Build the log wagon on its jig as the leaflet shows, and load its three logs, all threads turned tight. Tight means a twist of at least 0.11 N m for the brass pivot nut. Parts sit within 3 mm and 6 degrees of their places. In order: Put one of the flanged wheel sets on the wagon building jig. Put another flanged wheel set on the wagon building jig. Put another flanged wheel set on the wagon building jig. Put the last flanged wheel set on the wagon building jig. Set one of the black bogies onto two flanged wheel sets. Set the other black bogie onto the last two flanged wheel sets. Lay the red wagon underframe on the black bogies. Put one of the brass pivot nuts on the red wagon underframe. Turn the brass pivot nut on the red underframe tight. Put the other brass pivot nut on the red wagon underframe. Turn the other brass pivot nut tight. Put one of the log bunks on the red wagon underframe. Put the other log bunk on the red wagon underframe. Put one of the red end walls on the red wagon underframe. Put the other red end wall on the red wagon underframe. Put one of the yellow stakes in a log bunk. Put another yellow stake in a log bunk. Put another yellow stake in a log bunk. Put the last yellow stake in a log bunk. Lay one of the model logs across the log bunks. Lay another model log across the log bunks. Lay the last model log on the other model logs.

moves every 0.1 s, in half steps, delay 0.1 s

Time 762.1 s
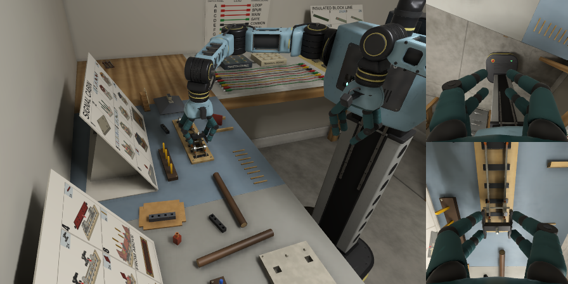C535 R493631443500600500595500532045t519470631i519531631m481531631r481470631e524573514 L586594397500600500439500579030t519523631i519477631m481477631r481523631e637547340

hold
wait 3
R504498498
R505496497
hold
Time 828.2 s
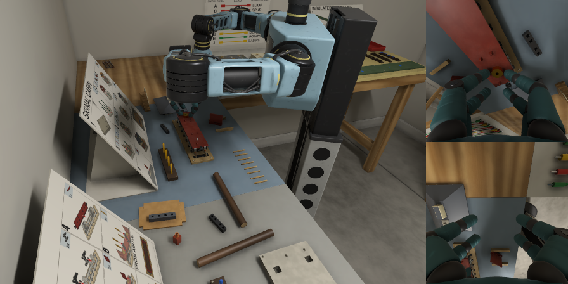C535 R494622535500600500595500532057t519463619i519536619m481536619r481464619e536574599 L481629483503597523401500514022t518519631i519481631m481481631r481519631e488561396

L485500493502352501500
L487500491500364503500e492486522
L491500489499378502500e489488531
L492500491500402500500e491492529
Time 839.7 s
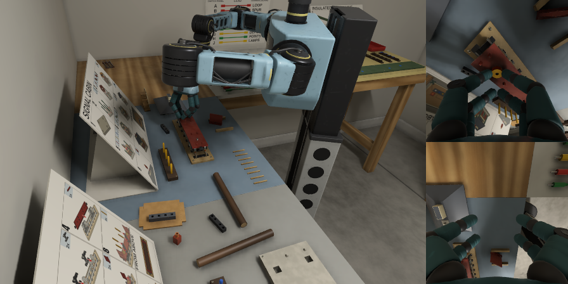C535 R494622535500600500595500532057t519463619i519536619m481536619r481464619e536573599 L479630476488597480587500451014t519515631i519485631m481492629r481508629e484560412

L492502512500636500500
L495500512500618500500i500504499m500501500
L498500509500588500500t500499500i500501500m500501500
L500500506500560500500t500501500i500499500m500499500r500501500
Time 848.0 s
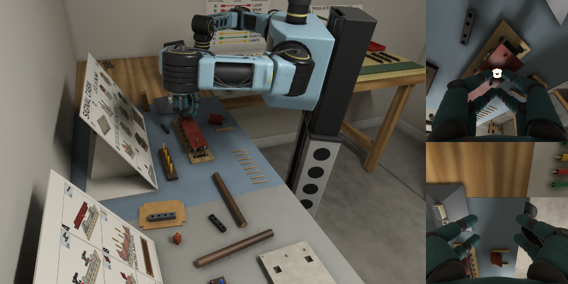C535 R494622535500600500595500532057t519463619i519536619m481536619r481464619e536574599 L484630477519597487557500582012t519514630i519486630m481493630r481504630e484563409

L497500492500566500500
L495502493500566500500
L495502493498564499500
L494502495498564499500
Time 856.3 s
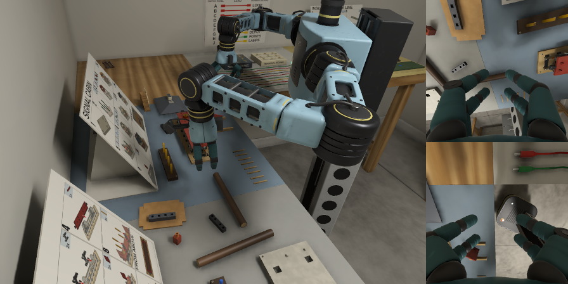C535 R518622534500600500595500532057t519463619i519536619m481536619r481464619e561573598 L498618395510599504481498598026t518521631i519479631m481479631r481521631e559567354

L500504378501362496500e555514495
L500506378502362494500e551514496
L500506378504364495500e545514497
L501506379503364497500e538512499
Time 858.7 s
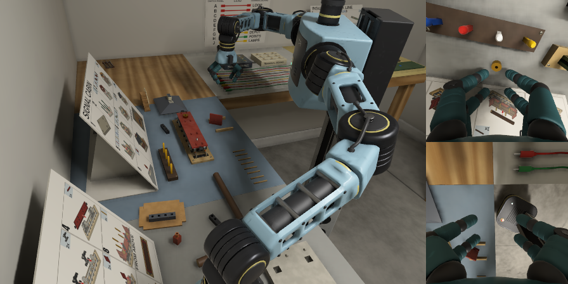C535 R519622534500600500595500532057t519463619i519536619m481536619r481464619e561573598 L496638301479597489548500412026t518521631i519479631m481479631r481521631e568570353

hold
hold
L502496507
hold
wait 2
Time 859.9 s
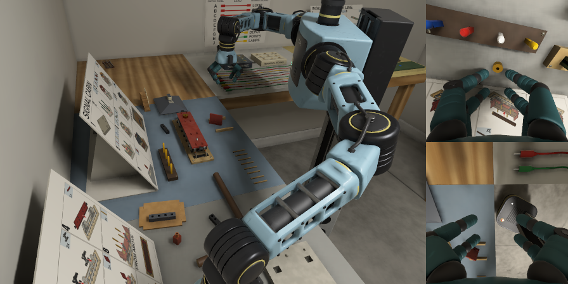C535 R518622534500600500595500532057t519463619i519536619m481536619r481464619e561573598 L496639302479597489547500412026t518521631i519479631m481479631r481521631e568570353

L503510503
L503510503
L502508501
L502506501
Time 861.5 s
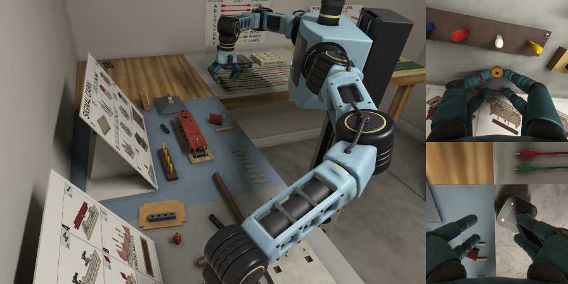C535 R518622534500600500595500532057t519463619i519536619m481536619r481464619e561573598 L496642302479597489545500411018t518517631i519483631m481483631r481517631e567570353

Lt500495500i500505500m500505500r500494500
Lt501500500i500501500m500505500r500494500
Lt500501500m500505500r500494500
Lm500505500r500494500
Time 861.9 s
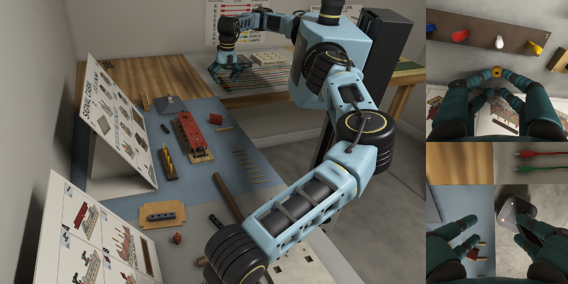C535 R518622534500600500595500532057t519463619i519536619m481536619r481464619e561573598 L496642302479597490545500411015t519515631i519484632m481488631r481511631e567570353

Lm500505500r500494500
Lm500505500
Lt500497499i500504499m500502499r500497499
Lt500495498i500507497m500505497r500495496
hold
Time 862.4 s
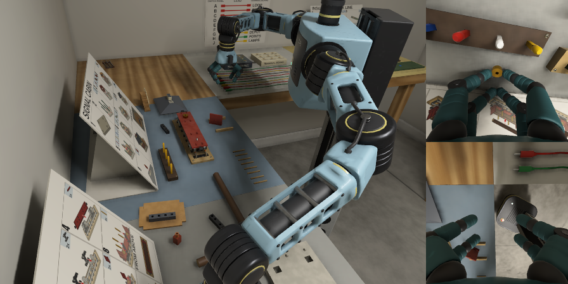C535 R518622534500600500595500532057t519463619i519536619m481536619r481464619e561573598 L496642302479597490545500411016t519516631i519484632m481492632r481506632e567570353

Li500508498m500505498r500494498
Lt500496499i500507498m500505498r500495498
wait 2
L502484501
L502468507
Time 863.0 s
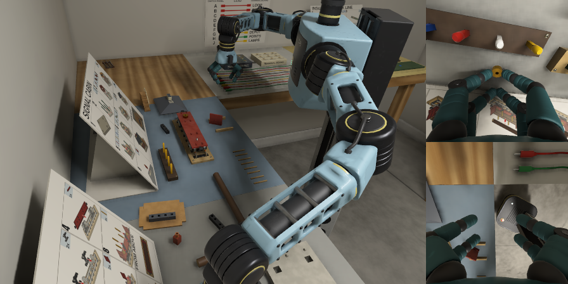C535 R518622534500600500595500532057t519463619i519536619m481536619r481464619e561573598 L496642302479597490545500411014t519515631i519485631m481493631r481505631e567570353

L501444527500502500500
L500430555500504500500
L497424592500510500500
L495428625500516500500
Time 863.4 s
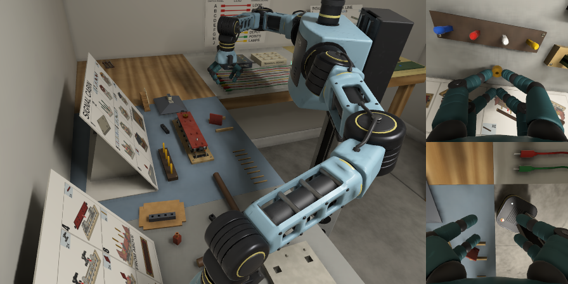C535 R518622534500600500595500532057t519463619i519536619m481536619r481464619e561573598 L496635305479597490545500411014t519515631i519485631m481493631r481505631e571570352

L494440651500524500500e554504502
L493452664500530500500e547508504
L494464669501534498500e531510503
L494472672501536498500
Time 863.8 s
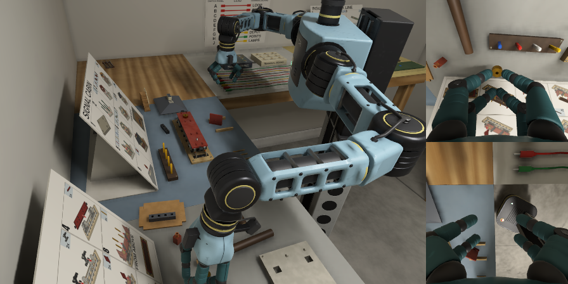C535 R518622534500600500595500532057t519463619i519536619m481536619r481464619e561573598 L495625326477597491535499406014t519515631i519485631m481493631r481505631e581570353

L496478673503538497500
L494482675503538500500
L494486675504538498500
L494490675504538498500e463498497
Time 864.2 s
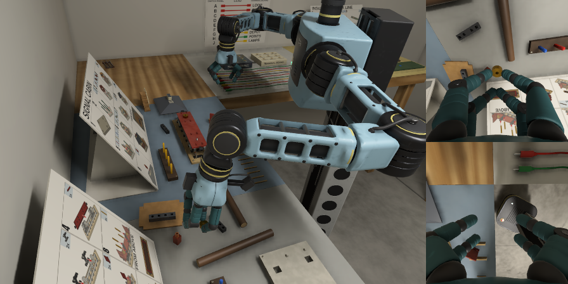C535 R518622534500600500595500532057t519463619i519536619m481536619r481464619e561573598 L493621353476597495516498401014t519515631i519485631m481493631r481505631e583570353

L494492675504538498500
L493494676503538500500
L494498675501538498500
L494500675501538498500
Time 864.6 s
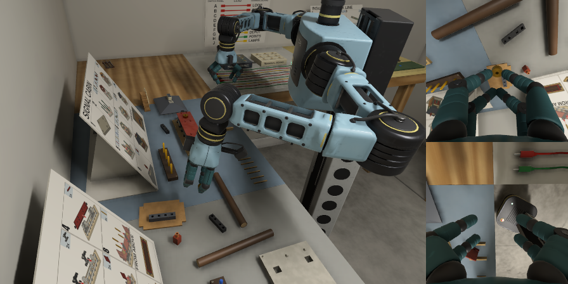C535 R518622534500600500595500532057t519463619i519536619m481536619r481464619e560573598 L492619381476597500495499400014t519515631i519485631m481493631r481505631e576569352

L494502675501538498500
L494504675503538500500
L494508675503538500500
Re498500499 L496510673503538500500e364482554
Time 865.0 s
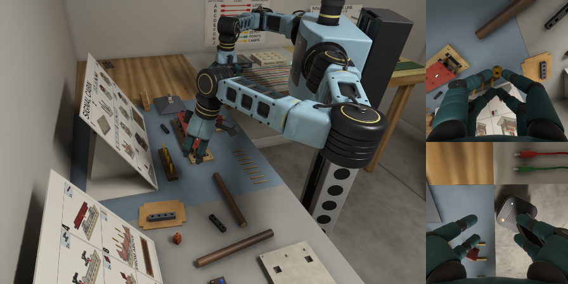C535 R518622534500600500595500532057t519463619i519536619m481536619r481464619e561573598 L490620409477597504475499403014t519515631i519485631m481493631r481505631e559567354

L496514663501532498500e368482563
L497514648501524498500e379482573
L498516615
L499516584503508500500
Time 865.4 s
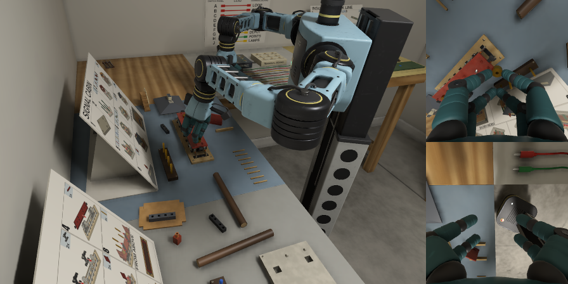C535 R518622534500600500595500532057t519463619i519536619m481536619r481464619e561573598 L489622435479597508458499409014t519515631i519485631m481493631r481505631e538564364

L503512548
hold
L502502507
hold
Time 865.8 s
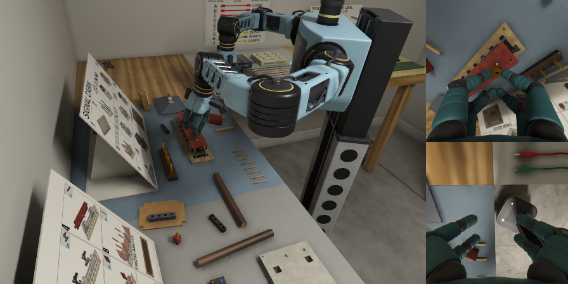C535 R518622534500600500595500532057t519463619i519536619m481536619r481464619e561573598 L489624446480597510455500411014t519515631i519485631m481493631r481505631e529564370

hold
L502500501
L502502501
L500506500
L500510500
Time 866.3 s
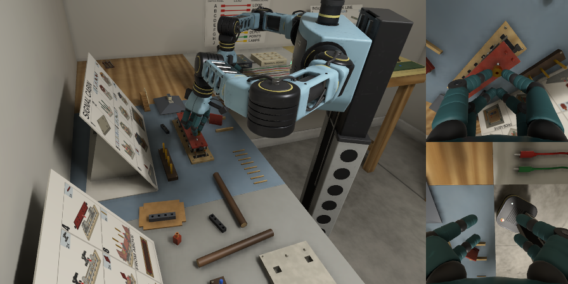C535 R518622534500600500595500532057t519463619i519536619m481536619r481464619e561573598 L488624446480597510455500411014t519515631i519485631m481493631r481505631e529564370

L500512500
L500512500
L500514500
L500512500
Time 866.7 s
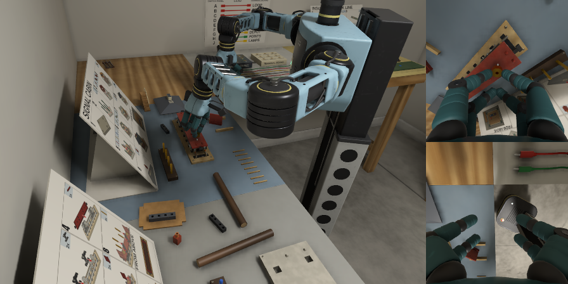C535 R518622534500600500595500532057t519463619i519536619m481536619r481464619e561573598 L488626446480597510455500411014t519515631i519485631m481493631r481505631e529564370

L503510500
L503508500
L503506500
L503506500
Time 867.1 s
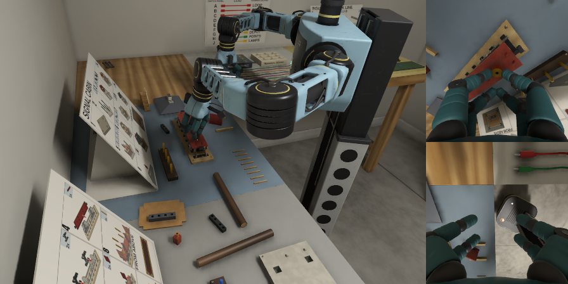C535 R518622534500600500595500532057t519463619i519536619m481536619r481464619e561573598 L488628446480597510455500411014t519515631i519485631m481493631r481505631e529565370

L503506500
hold
hold
hold
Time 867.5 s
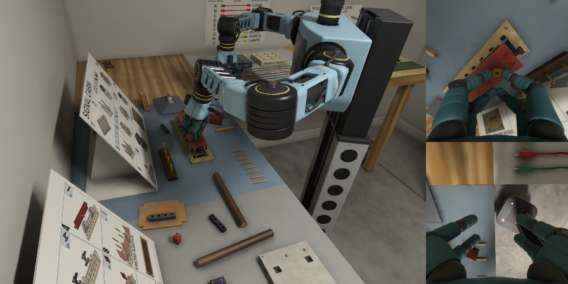C535 R518622534500600500595500532057t519463619i519536619m481536619r481464619e561573598 L488629446480597510455500411014t519515631i519485631m481493631r481505631e529565370

hold
Lt500498499i500504499m500503499r500497499
L502498501t500499500i500499500m500501500r500501500
L502496501t500502500i500498500m500498500r500502500
L501494498500496500500t500504500i500495500m500496500r500504500
L500494497500478503500t500506500i500494500m500489500r500512500
L500496494500460503500i500497500
L500498494500454503500t500501500
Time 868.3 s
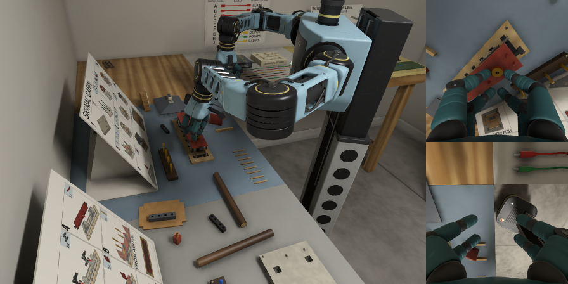C535 R518622534500600500595500532057t519463619i519536619m481536619r481464619e561573598 L488628446479597510458500409022t519519631i519481631m481489631r481510631e529565370

L501500496500456503500t500498500i500501500m500496500
L502502494500454500500t500498500r500502500
L501504493500448500500e488498511
L501502493500458500500
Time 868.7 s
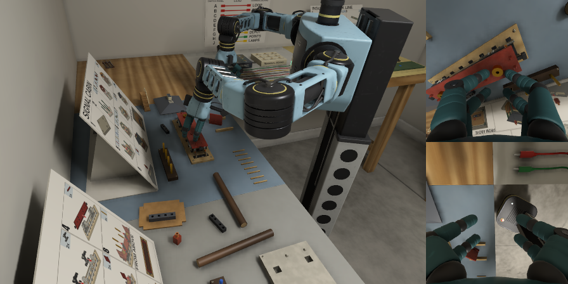C535 R518622534500600500595500532057t519463619i519536619m481536619r481464619e561573598 L488628445476597504482500402023t519519631i519480631m481481631r481519631e528566372

hold
L501500498
hold
hold
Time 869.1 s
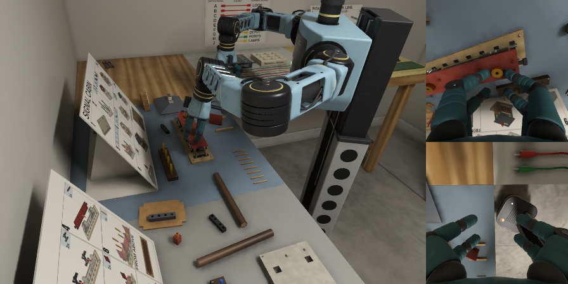C535 R518622534500600500595500532057t519463619i519536619m481536619r481464619e561573598 L488629444476597500500500400023t519519631i519481631m481481631r481519631e526565373

hold
hold
hold
L504500498
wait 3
L500502500500504500500t500495500i500505500m500505500r500495500
L500502503500510500500t500497499i500505499m500505499r500495499
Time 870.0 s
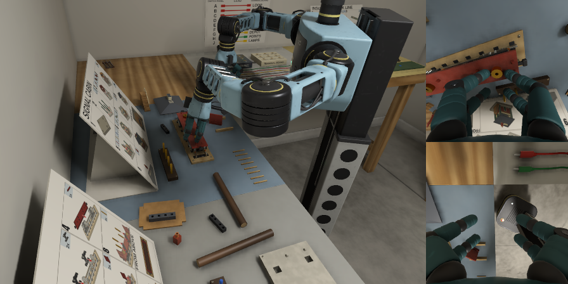C535 R518622534500600500595500532057t519463619i519536619m481536619r481464619e561573598 L488629444476597500500500400023t519519631i519481631m481481631r481519631e527565373

L500502503500522500500t500496500i500504500m500504500r500496500
L502502504500534500500t500497499i500505499m500504499r500496499
L505500507500556500500t500494498i500509497m500508497r500492497
L505500510500578500500t500492497i500513495m500511496r500489496
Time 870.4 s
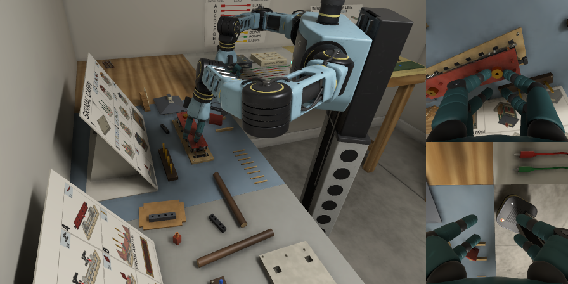C535 R518622534500600500595500532057t519463619i519536619m481536619r481464619e561573598 L487629444476597502490500400016t519516631i519484631m481485631r481514631e527566372

Re497500497 L509500511500606500500i500512495m500508496e517498483
L512500513501628498500t500492498m500505498e517494486
L514500512503644500500t500493498i500511496m500502499r500498499
L518500510503650500500t500494498i500510497m500501500r500499500
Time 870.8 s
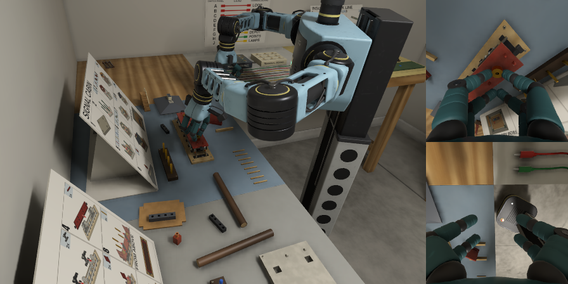C535 R518622534500600500595500532057t519463619i519536619m481536619r481464619e561573598 L488630447481597513442500418013t519515630i519485631m481493628r481506628e530565370

L519498506502652501500t500495498i500509497m500500501r500501500
L519500503502652501500t500496499i500508498m500499501
L520500499502652501500i500507498m500498501r500502501
L520500496503652500500t500497499r500502501
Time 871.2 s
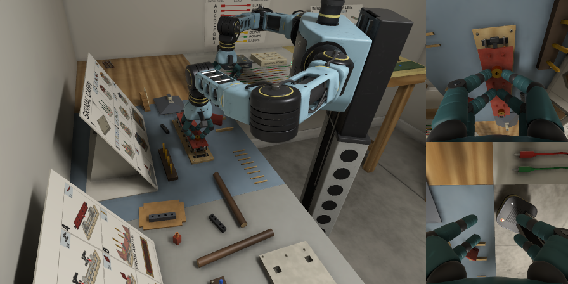C535 R519622535500600500595500532057t519463619i519536619m481536619r481464619e561573598 L492630448497597523401500488014t519514631i519485631m481492629r481507628e530566369

Re497500497 L518500492503654500500i500506498r500502501e471498528
L516500487501654498500t500498499m500498501r500502501
L513500485500654500500m500498501r500502501
L510500482500652500500i500506498
